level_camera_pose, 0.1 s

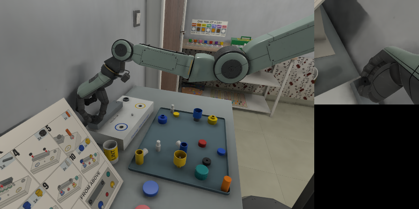R -218 383 586, 0 100 0, -96 0 -27, 20, tips 20 35 148, 30 74 150, 9 73 150, -14 51 67. Base. Camera 1291, 2 49 87, 100 -4 0
R446596397500600500404500473020t500500500i500500500m500500500r500500500 B500500500

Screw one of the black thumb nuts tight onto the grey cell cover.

R446596396500600500401500486019t500499500
